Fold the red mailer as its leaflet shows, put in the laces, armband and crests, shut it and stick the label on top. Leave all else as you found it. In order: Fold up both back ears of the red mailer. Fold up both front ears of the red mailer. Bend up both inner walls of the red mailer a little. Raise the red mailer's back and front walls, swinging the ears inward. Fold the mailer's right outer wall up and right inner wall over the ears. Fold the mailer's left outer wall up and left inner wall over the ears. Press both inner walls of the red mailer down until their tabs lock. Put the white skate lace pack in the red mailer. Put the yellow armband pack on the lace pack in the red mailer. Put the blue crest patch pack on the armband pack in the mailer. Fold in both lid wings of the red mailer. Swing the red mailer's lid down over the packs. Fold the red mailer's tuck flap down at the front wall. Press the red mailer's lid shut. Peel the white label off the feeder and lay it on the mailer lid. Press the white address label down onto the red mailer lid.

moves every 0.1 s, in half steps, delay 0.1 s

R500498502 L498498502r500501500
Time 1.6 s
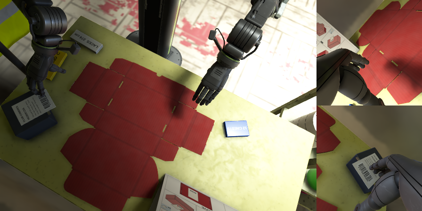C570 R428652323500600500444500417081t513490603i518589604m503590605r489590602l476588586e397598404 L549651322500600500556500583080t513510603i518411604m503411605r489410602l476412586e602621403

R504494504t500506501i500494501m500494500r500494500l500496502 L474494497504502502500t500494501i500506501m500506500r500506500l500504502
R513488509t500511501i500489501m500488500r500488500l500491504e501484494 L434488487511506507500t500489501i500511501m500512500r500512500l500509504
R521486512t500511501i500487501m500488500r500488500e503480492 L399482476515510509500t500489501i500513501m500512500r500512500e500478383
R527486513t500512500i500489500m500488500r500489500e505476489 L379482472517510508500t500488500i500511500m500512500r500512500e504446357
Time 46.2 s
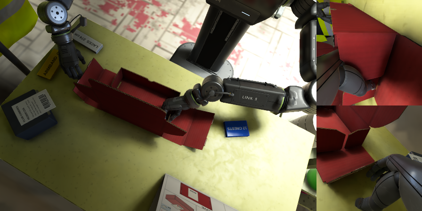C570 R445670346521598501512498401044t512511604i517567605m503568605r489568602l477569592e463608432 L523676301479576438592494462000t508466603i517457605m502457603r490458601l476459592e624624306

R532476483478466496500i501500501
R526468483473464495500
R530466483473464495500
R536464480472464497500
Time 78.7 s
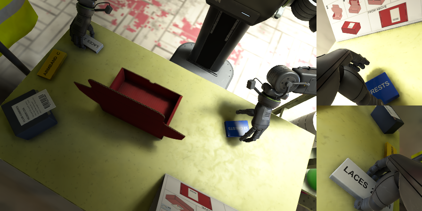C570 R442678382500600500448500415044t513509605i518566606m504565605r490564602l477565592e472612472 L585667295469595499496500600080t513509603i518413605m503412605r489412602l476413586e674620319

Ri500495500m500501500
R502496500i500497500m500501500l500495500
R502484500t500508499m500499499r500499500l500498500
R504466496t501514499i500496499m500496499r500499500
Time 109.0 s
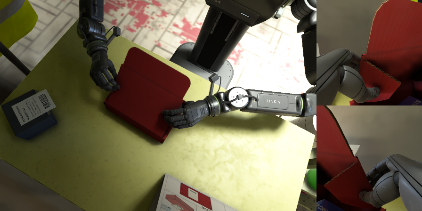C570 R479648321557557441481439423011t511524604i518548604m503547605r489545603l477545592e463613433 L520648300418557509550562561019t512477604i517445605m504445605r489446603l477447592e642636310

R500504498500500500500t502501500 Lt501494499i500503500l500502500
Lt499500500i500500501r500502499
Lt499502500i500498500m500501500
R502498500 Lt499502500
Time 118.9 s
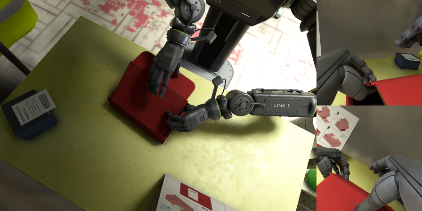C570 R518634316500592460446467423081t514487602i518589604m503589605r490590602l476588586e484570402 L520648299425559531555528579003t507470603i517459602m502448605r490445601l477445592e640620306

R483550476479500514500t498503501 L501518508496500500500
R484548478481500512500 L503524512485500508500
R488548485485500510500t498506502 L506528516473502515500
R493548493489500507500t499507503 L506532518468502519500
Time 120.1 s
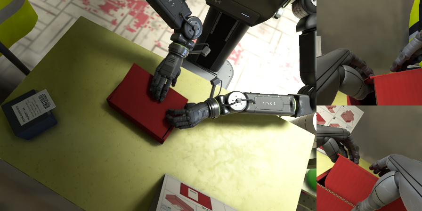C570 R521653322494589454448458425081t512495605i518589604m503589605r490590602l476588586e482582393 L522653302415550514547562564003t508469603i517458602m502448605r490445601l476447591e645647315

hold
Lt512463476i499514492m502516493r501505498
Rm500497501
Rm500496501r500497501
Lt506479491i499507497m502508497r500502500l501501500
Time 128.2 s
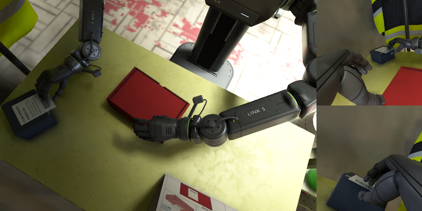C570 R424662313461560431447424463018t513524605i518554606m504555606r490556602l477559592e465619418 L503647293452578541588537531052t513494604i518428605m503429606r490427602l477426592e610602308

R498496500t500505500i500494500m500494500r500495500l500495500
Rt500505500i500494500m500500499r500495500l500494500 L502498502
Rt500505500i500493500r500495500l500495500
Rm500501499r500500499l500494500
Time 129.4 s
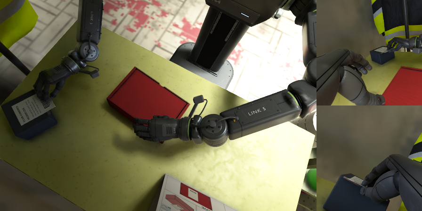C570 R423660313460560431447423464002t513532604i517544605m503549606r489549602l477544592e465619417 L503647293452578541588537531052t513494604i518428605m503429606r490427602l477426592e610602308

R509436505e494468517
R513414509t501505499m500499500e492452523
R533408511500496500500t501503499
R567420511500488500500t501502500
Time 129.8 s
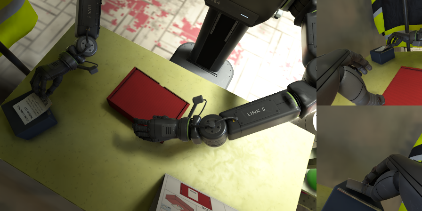C570 R423652313460560431447423464000t513535603i518543605m503546605r489549602l477542592e464614420 L503647293452578541588537531052t513494604i518428605m503429606r490427602l477426592e610602308

R602446512500482500500t501502499
R626468511498480500500t501504499
R640480512498482502500t501505498m500499499e498492522
R646488509498482502500t501506498i499495498e499492510
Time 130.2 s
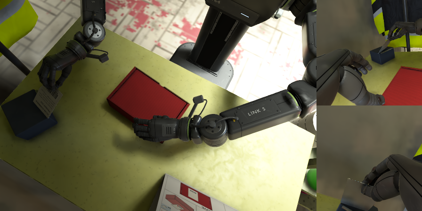C570 R437642315466560428450423460000t513534604i518543605m503546605r489549602l477542592e463609427 L503647293452578541588537531052t513494604i518428605m503429606r490427602l477426592e610602308

R648490509500482500500e500490500
R648490509500482500500m500498499e501490490
R648488509500482500500e502492482
R648486509500484500500e503494472
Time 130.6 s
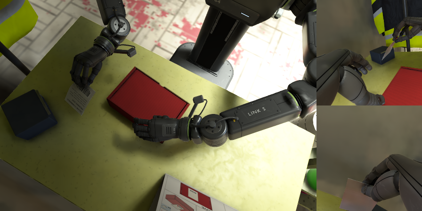C570 R460640316472560425454423456000t512534604i517543605m503546605r489549602l477542592e463608428 L503647293452578541588537531052t513494604i518428605m503429606r490427602l477426592e610602308

R648484509500484500500e504494463
R648482511500484500500e507490453
R642484510500484500500e509492447
R630490511500482500500e511492447
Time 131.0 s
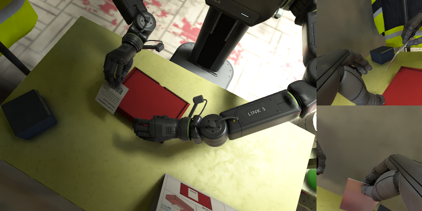C570 R484638318479560423458423452000t512534604i517543605m503546605r489549602l477542592e464606423 L503647293452578541588537531052t513494604i518428605m503429606r490427602l477426592e610602308

R599494508500486500500e510496455
R561498506e505502473
Rt502504499m500499500e503500486
Rt501503499i500496498
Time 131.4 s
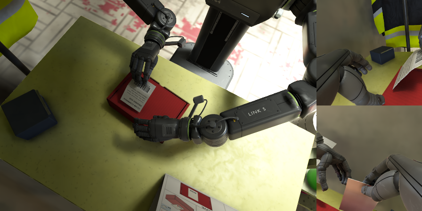C570 R502637319485560421462423448000t512534604i517543605m503546605r489549602l477542592e465605416 L503647293452578541588537531052t513494604i518428605m503429606r490427602l477426592e610602308

Ri500496499
hold
hold
hold
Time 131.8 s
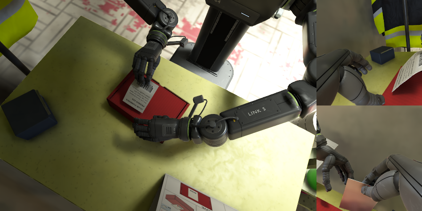C570 R503637319485560421463423448000t513534604i518543605m503546605r489549602l477542592e465605415 L503647293452578541588537531052t513494604i518428605m503429606r490427602l477426592e610602308

R500504502497504494500
R500512502493508489500
R502518500488512483500e502542484
R502520500486514483500e502554484 Le494504501
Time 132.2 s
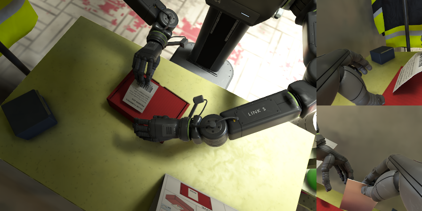C570 R503637320486559421460423450000t512533604i518542605m503546605r489549602l477542592e465606415 L503647293452578541588537531052t513494604i518428605m503429606r490427602l477426592e610602308

R502524502491512487500e501552490
R502528504e502548496
R507530507e500544502
R511530513e501550508 L498500504
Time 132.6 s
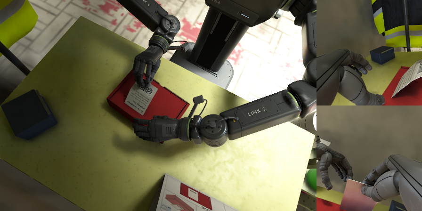C570 R503641319485556419450425457000t512533604i518542605m503546605r489549602l477542592e466614413 L503647293452578541587537531052t513494604i518428605m503429606r490427602l477426592e610602308

R514532519e501556514 L482504518
R516532522e504566520 L459508534
R514534523e506566521 L441516548
R514536521e508562519 L431524553
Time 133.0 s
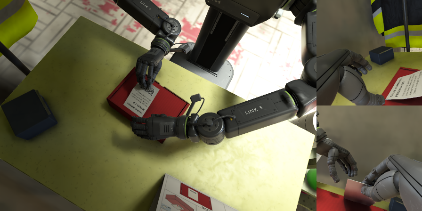C570 R504646322485556419450425457000t512533604i518542605m503546605r489549602l477542592e466623415 L500648295452578541588537531052t513494604i518428605m503429606r490427602l477426592e608602309

R514538517e508552515 L439532548
R512538515e507542513 L453536537
R511534511e507536511 L472532525
R509528509e507530509 L485526514
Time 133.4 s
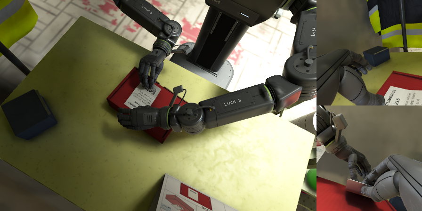C570 R506653325485556419450424458000t512533604i518542605m503546605r489549602l477542592e467632418 L490653302453578541588537530052t513494604i518428605m503429606r490427602l477426592e599606312

R507518505 L495520507
L500516504
hold
L502506502
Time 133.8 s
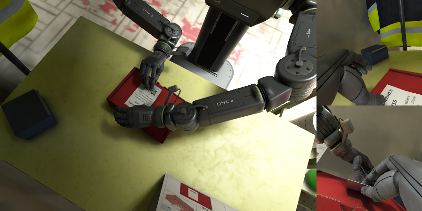C570 R507656326485556418450424458000t512533604i518542605m503546605r489549602l477542592e468636419 L488656304452578541588537531052t514493604i518428605m503429606r490427602l477426592e597609312

hold
Lt497502501
hold
Lt496503500
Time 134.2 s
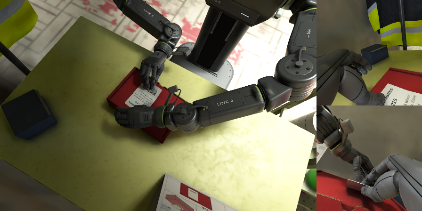C570 R507657326485556418450424458000t512533604i518542605m503546605r489549602l477542592e468636419 L488657304453578541588537531051t515492604i518428605m503429606r490427602l477426592e596609313

hold
hold
R498500500 Lt495504500
hold
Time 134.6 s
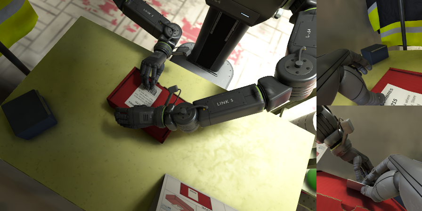C570 R507657326485556418450424458000t513533604i518542605m503546605r489549602l477542592e468636419 L488657304453578541588537531051t515492605i518428605m503429606r490427602l477426592e596609313

hold
Lt494505499
hold
hold
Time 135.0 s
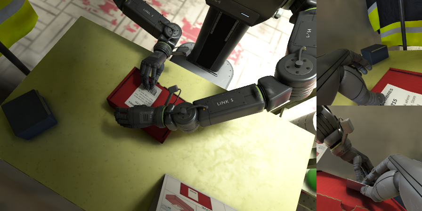C570 R507657326485556418450424457000t513533604i518542605m503546605r489549602l477542592e468636419 L488656304453578541588537531050t514492605i518428605m503429606r490427602l477426592e596609313

Rt500502500i500498499 L500504502t494506499
Rt499500500i499500500m500499500
R502502504t500499500i500501500m500501500r500501500l500501500 Lt493506500
R505502508t500498500i500502500m500502500r500502500l499502500e501512510
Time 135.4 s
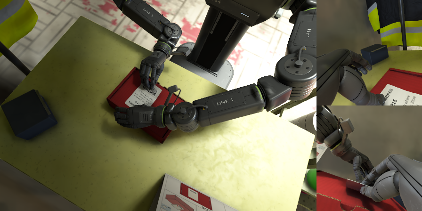C570 R507657326485556418450424458000t513532604i517543605m503545605r489549602l477542592e468636419 L488656304453578541588537531051t514492604i518428605m503429606r490427602l477426592e596609313

R510502517t500498500i500503500m500503500r500503500l500503500e504522518
R513500529t500497500i500504500m500504500r500504500l500504500e505528528 L502504502t493506499
R498494544504500498500t500492500i500510500m500507500r500507500l500509500e499522554
R477488555506500495500t500490500r500504500e494508579 Lt490503499
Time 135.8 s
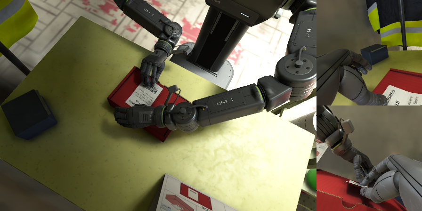C570 R508657328485556419450425457005t513530604i517546605m503549605r489552602l477546592e469639421 L488656304453578541588537531055t516496605i518428605m503429606r490427602l477426592e596609313

R453492549509498493500t500490499r500501500l500506500e489490592 Lt489501499
R438504538509498493500t499492499l500506500 Lt489501499
R446518520507500493500t499495500 L502504502t490500499
R465526510506500495500 L505506506
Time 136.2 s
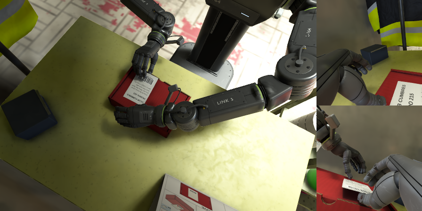C570 R500657336487560421448429454022t513519604i517554605m503554605r489555602l477555592e467639434 L488656305453578541588537531055t514496605i518428605m503429606r490427602l477426592e596609313

R484522504t499499501 L514506515t491500499
L523506528t492501499
Rt494495501 L532508541
R496510496t492493502 L539508552
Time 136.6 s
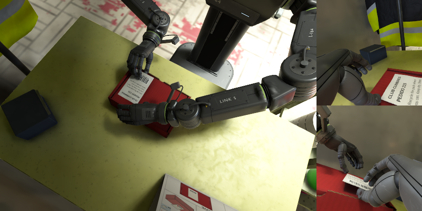C570 R498659337489562422446430452016t518526603i517554605m503554605r489554602l477557592e467637439 L490656307452578540587537531047t507488604i518428605m503429606r490427602l477426592e598608312

Rt490492502 L544508562t499509500
Rt489491502 L549508567t501512500
Rt488489501 L547508568t503513500
Rt488488501 L544506562t503514500
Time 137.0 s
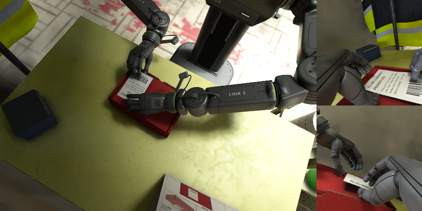C570 R498659337489562423446431452014t517528603i517554605m503554605r489554602l477557592e467637439 L497657317452578540587538531046t507487604i518428605m503429606r490427602l477426592e606606309

R498502498t488486501 L533494547t503515500
R498494500 L523476530t502514500
R499474510t489484501 L525452510
R496454522500498502500t489484501 L538428494t501500500
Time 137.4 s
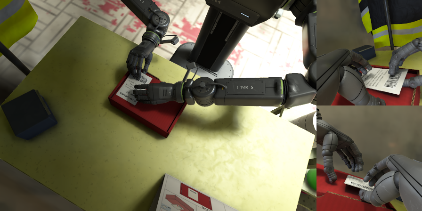C570 R497658337488562423446431452016t513526604i517554605m503554605r489554602l477557592e467637439 L502655323452578540587537531060t511501604i518428605m503429606r490427602l477426592e612604307

R475440531498486502500 L562420482t501493501
R449434535498472502500t497493500 L588420471t501492501
R426442544500466500500t501499500 L607434463t501494500
R413452553500468500500t503503501 L616448456
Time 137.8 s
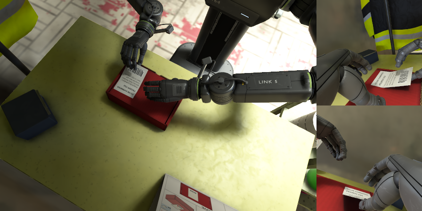C570 R492650341495562422451430448030t504511605i517554605m503554605r489554602l477557592e465629448 L512643320452578540587538531055t512496605i518428605m503429606r490427602l477426592e621593308

R407464556500474500500t504506501 L610466455
R410476549500478500500t505507500 L596478460
R437488534t504507500 L566488473
R466496520t504507499 L537494484
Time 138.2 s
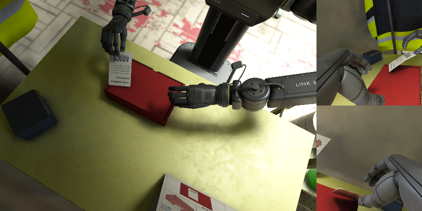C570 R478644349507562422460430441024t509517605i517554605m503554605r489554602l477557592e469616467 L529637313452578540587538531052t513494604i518428605m503429606r490427602l477426592e638588309

hold
Rt503504499
Rt502503500
hold
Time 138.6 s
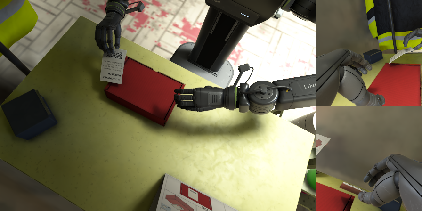C570 R475644350508562422461430440018t513523604i517554605m503554605r489554602l477557592e471614470 L532637312452578541587537531052t513494604i518428605m503429606r490427602l477426592e642587310

hold
hold
Rt500499500
R504498502
